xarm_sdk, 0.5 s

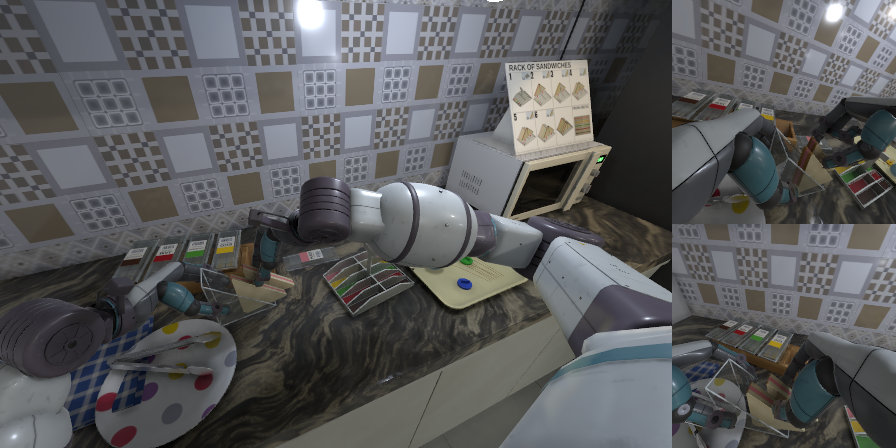R 620 -150 179, 10 44 -89, 97 -25 -2, 15, tips 22 32 153, 23 80 154, 9 56 79. L 622 -65 153, -16 -74 -66, -98 20 1, 51, tips 22 -21 153, 30 -93 155, 6 -93 155. Base. Head -34 35. Camera 176 -50 595, 68 -46 -57, -56 -83 0
right.set_servo_cartesian([619.7, -150.4, 179.4, -178.7, -26.7, 74.8])
right.set_gripper_position(107)
right.move_thumb(21.5, 32.3, 153.0)
right.move_index(23.3, 79.5, 153.7)
right.move_middle(8.9, 55.8, 78.5)
left.set_servo_cartesian([621.6, -65.0, 152.6, 179.4, -48.9, -101.1])
left.set_gripper_position(367)
left.move_thumb(21.6, -21.5, 153.3)
left.move_index(29.5, -93.5, 154.7)
left.move_middle(6.0, -93.0, 154.6)
base.move(0.0, 0.0, 0.0)
head.move(-34.3, 34.8)

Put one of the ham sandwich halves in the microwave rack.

right.set_servo_cartesian([619.8, -150.3, 179.5, -179.0, -26.7, 74.9])
right.set_gripper_position(3)
right.move_thumb(21.3, 37.2, 152.0)
right.move_index(23.4, 76.5, 153.0)
right.move_middle(8.9, 56.3, 78.9)
left.set_servo_cartesian([621.3, -65.0, 152.9, 179.3, -49.0, -101.2])
left.set_gripper_position(263)
left.move_thumb(25.4, -60.5, 143.1)
left.move_index(29.8, -67.5, 148.5)
left.move_middle(5.9, -79.0, 151.3)
base.move(0.0, -0.1, 0.0)
